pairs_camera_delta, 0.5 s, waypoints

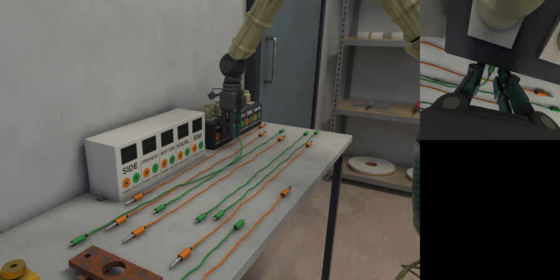R 74 -30 1266, 0 94 33, 54 -28 80, 27. Camera 433, -1 -95 -32

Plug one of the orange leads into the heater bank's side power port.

position x=+25 y=-31 z=-12 rotation rx=+0.1 ry=+7.5 rz=+3.0 grip=+29
